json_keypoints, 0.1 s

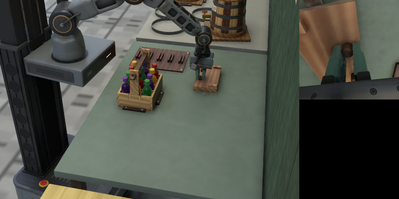R 592 193 38, 0 0 -100, -99 -16 0, 15. Base. Camera 1018 -1358 993, -33 76 -56, 92 39 -1
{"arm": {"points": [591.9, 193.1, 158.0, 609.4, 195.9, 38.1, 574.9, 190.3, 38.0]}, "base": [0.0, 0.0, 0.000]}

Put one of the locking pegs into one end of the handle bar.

{"arm": {"points": [588.9, 192.4, 181.9, 603.1, 194.7, 61.9, 575.1, 190.2, 61.9]}}
